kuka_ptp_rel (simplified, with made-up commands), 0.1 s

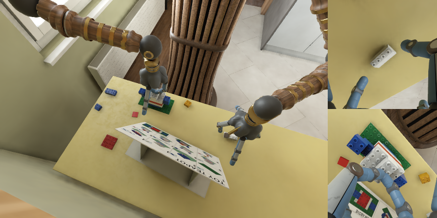R joints 42 78 -124 136 57 -77 12, 382 -109 818, 0 0 -100, 0 100 0, 0, tips 0 -7 172, 138 0 164, 0 7 173, -136 0 166. L joints 90 54 -118 125 46 -91 137, 439 331 749, 0 0 -100, 7 -100 0, 106, tips 0 63 179, 146 0 158, 0 -63 179, -146 0 157. Torso joints 354. Base. Camera 785 94 1493, -43 -16 -89, -35 94 0

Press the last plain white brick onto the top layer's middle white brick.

R: PTP_REL {A1 0.06, A2 0.04, A3 0.01, A4 0.04, A5 0.03, A6 0.01, A7 -0.04}
R: SET_index({index_x -3.4, index_y 0.0, index_z 2.2})
R: SET_middle({middle_x 0.0, middle_y -2.4, middle_z -1.8})
R: SET_ring({ring_x 2.3, ring_y 0.0, ring_z 1.8})
